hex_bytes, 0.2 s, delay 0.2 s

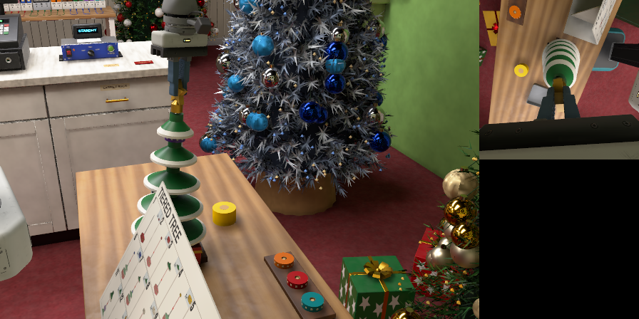R -130 299 1019, -8 99 -6, -75 -10 -65, 12. Camera 1429, 0 41 91, 100 0 0

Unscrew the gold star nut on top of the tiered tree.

8048048007F182DCE7FFF
